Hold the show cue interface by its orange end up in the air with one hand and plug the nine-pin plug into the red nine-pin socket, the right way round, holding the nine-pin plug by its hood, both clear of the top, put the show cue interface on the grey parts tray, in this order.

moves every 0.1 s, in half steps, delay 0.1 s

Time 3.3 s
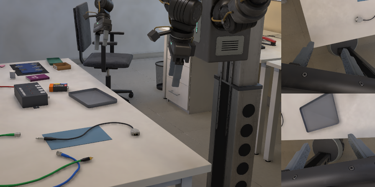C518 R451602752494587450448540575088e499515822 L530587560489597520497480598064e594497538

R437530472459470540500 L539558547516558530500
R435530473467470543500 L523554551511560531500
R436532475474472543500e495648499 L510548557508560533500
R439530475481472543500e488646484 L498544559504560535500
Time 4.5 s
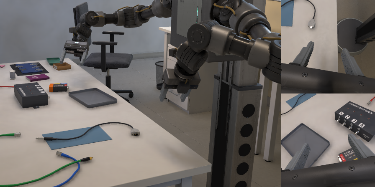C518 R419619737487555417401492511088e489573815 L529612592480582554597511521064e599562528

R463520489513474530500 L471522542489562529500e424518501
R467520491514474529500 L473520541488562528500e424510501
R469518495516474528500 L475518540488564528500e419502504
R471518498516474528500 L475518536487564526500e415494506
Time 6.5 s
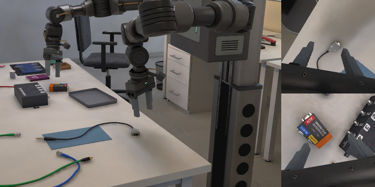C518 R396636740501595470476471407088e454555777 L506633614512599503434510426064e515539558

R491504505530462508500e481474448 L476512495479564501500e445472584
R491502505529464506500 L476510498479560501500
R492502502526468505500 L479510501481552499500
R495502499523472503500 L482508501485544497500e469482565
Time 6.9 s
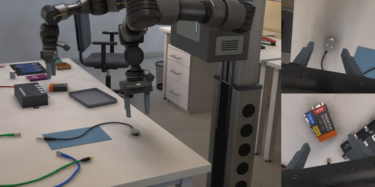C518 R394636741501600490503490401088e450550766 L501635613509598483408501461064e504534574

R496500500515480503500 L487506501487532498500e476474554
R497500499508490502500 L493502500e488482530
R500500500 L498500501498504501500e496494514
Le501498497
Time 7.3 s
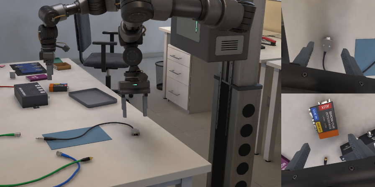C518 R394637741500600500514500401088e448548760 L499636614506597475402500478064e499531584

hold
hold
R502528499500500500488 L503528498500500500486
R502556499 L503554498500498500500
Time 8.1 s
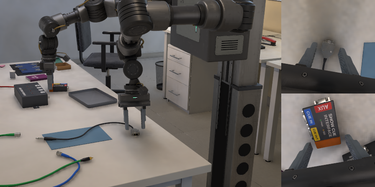C518 R394650741500600500514500401076e448556756 L499649613506597475403500477050e498542585

R500518500 L503516501
L500506500
R500500500
L500500500
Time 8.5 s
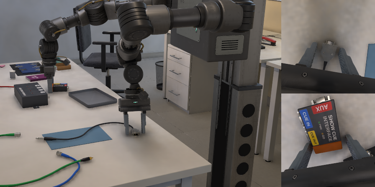C518 R394653741500600500514500401076e449559754 L499653613506597475403500478050e498545585

hold
R501500502500498500460 L501500502500500500460
R500500500500498500460 L500500500500500500460
R500500500500500500460 L500500500500500500460
R500500500500500500460 L500500500500500500460
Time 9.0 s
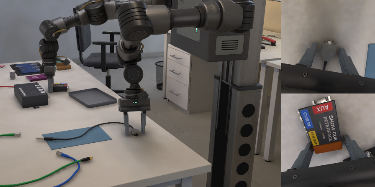C518 R394653741500600500515500401062e449559754 L499653613506597475403500478044e498546585

R500500500500500500490 L500500500500500500469
R500500500500500500490
R503492498500502500490 L500490500500498500500
R507478496 L499476503500496500500
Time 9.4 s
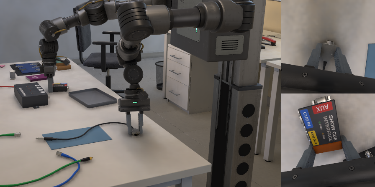C518 R394653741500600500515500401055e449559754 L499653613506597475403500478030e498546585

R514466492500508500500 L497468506500488500500
R521464488500520500500 L494466510500474500500
R529466483500530500500 L489468513500460500500
R538468478500536500500e504476539 L485470518499452498500e501478509
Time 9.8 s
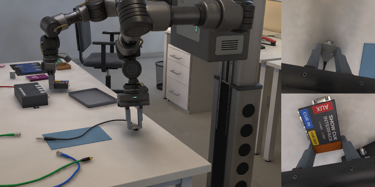C518 R396648739500600500508500400055e449555760 L498647614508597476405500468030e498542585

R547470473500538500500e503466537 L484472524500448500500
R553472469500540500500e505466532 L481472527500444500500
R559476466499540498500e502474522 L481476527500444500500
R559478463499542498500e503476517 L478478527500446500500
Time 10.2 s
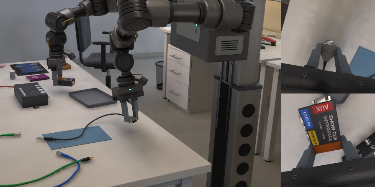C518 R405642734499600500481500402055e450550768 L495641619517597480423500437030e498538586

R560482465499542498500e503480512 L478480529500446500500e497482518
R564484462499542498500e501482506 L475482533500444500500e496482521
R565484460499542498500e500480500 L474482534498444501500e496490516
R566486459499540498500e499478494 L474486534500444500500e498500504
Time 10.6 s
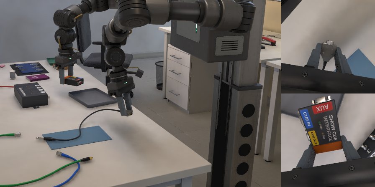C518 R417638726499600500454500411055e451545771 L490637625523596488453500412030e497535588

R566486459501540497500e497486490 L474486534501446502500e499508498
R568488458502542499500e497498488 L474488534501444502500e499514503
R567488456500542500500e494494482 L474490534500444500500e498508501
R565490457500540500500e493482476 L473490537500444500500e498512504
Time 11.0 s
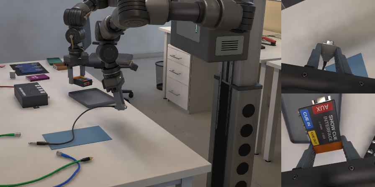C518 R431636718499600501430500429055e451543770 L485634632526597498491500400030e497537589

R568490458499542498500e493486472 L471490538500444500500
R568492458499542498500e493494469 L473490537500446500500
R566492459499542498500e493484460 L472492535500446500500
R565494457499540498500e492482451 L473492537500444500500
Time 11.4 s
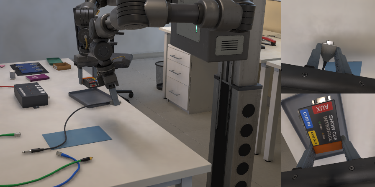C518 R444634709499600500412499452055e449540764 L479632640525597508530500405030e496539590

R563492458500540500500 L471492538501444502500
R565496460500542500500 L473496537501444502500
R562494459500542500500 L472494535498444501500
R558496461499540498500e496486442 L475494536500446500500
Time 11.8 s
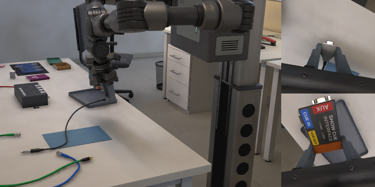C518 R457633701499600500402499479055e447538754 L473631647520597517565500424030e496543591

R555496463499540498500e498478441 L476494538500446500500
R549496464500540500500e498484445 L478496534501448502500
R543498470500536500500 L482498529500454500500
R531496475500530500500 L486498524500460500500
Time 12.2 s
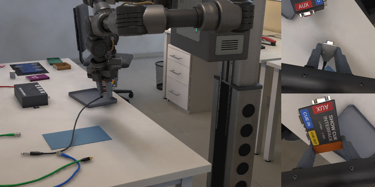C518 R469632693500600501400500508055e447536742 L468630655512597523588500453030e495546592

R525498479499522498500 L491498524500470500500
R519498482499512498500 L494498525500482500500
R514498485498506501500 L498498520500492500500
L499500510
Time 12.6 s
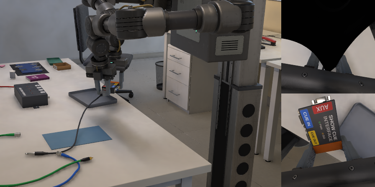C518 R474632688500600501403500524055e447537735 L466630660507597525597499474030e495549594

R502500496
hold
hold
L502498503499500503500
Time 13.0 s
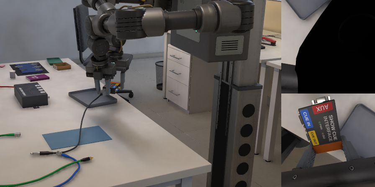C518 R475632687500600500403500525055e447537734 L466630661507597525597499475030e495549595

L504498507498500504500
L505498509
L504500507
L501500506
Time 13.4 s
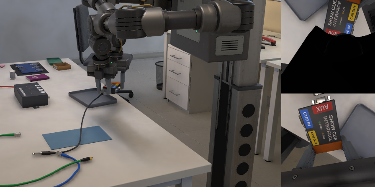C518 R475632687500600500403500525055e447537734 L466629662505597524597501475030e494549595

L500500504
L503500505
L504498507
L503498510
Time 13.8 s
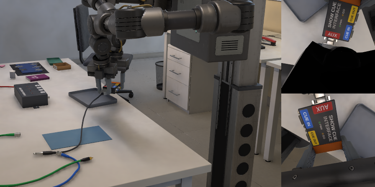C518 R475632687500600500403500525055e447537734 L467630663505597524597501475030e494549596

L504498514
L504498519
L506498522
L507498524
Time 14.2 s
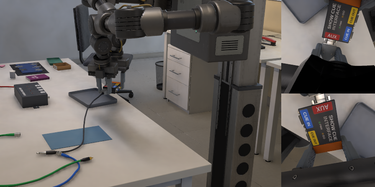C518 R475632688500600501403500525055e447537734 L467630664505597522597501475030e494549598

L508498525
L509498527
L509498527
L508496525
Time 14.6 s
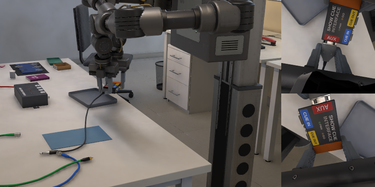C518 R475632689500600502403500525055e447537734 L467630666505598521597501476030e493549600

hold
L504496511
L503496501
L500496493
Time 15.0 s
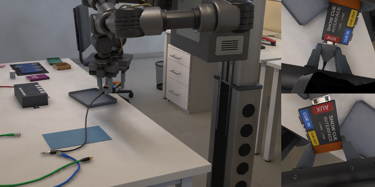C518 R475632689500600501403500525055e447537734 L467630666505598522597501475030e493549600

L498498489
L498500489
L498500489
hold
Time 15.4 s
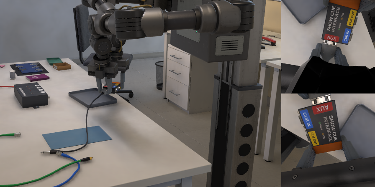C518 R475632687500600500403500525055e447537734 L467630664505597524597501475030e494549597

hold
hold
L501500497
L501500502498500501524
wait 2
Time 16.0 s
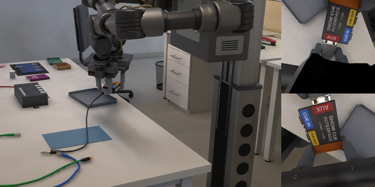C518 R475632687500600500403500525055e447537734 L467629664505597524597501475041e494549597

hold
L501496497500500500508
L500474493e499460494
L501448486e504440486
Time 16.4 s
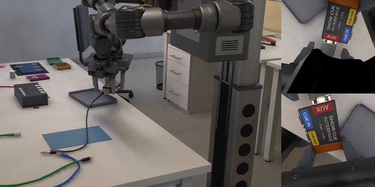C518 R475632687500600500403500525055e447537734 L467629664505597524597501475062e494549597

L505426476e508434474
R499498503 L512418470e514440464
R484498516500494500500 L521418465e519430461
R465502535500486500500 L525428464e523428461
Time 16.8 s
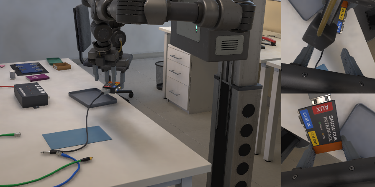C518 R475632688500600500403500524055e447537734 L468614659505597524597502475062e496536592

R445504556500480500500 L523438468
R432510570500476500500 L520448474499500498500
R428514575502476499500 L512468486
R431520573502476499500e510504576
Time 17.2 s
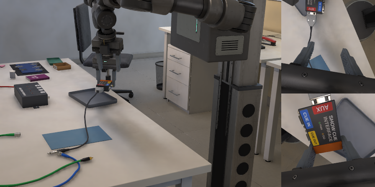C518 R463634699500600501400500510055e447537748 L473602653505597524597501475062e500525585

R436524565501478502500
R443528557501478502500 L500500500
R452534549500482500500
R462536541500484500500
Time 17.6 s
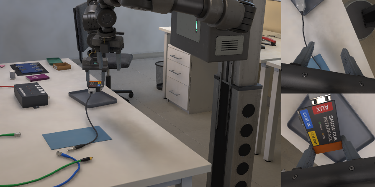C518 R450639712500600502400500494055e449539762 L473601652505597524597501475062e501524584

R471538533500488500500
R478538522501492502500
R487536513
R492530507
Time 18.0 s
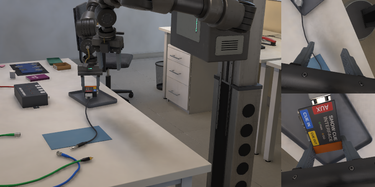C518 R444647718500600503401500487055e450544767 L473601652505597524597501475062e501524584

R498524504
R499516503
R501508502
hold
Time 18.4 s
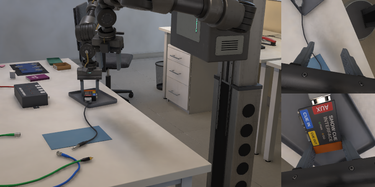C518 R444652719500600502401500487055e450548767 L473601652505597524597501475062e501524584

hold
R500502500502500499515
hold
hold
hold
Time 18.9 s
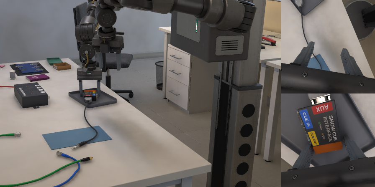C518 R444652719500600502401500487070e450548767 L473601652505597524597501475062e501524584

R500494500
R500474500e499476503 Le500500500
R500448500e501460509
R502424499500500500503e504446514
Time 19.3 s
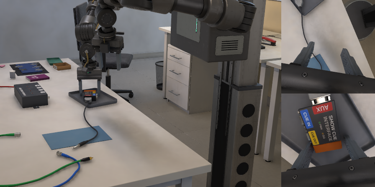C518 R444650719500600503401500487070e450546767 L473601652505597524597501475062e501524584

R501410497e506442515
R501406497e508438514
R500410500e510440513
R500420500e510448508
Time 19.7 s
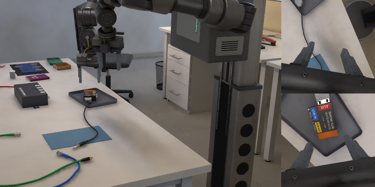C518 R444633719500600502401500487073e451535770 L473601652505597524597501475062e501524584

R500434500e510454508
R499460498e505472501
Re502488499
hold
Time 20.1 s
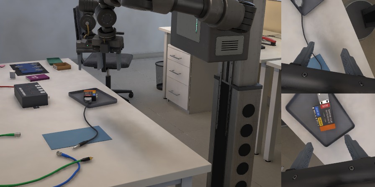C518 R444620719500600502401500487073e453526772 L473601652505597524597501475062e501524584

R500500500
hold
hold
hold
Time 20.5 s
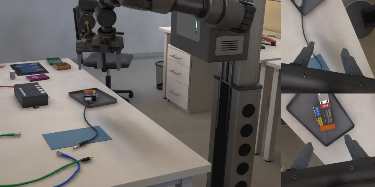C518 R444620719500600503401500487073e453526771 L473601652505597524597501475062e501524584

hold
hold
hold
hold
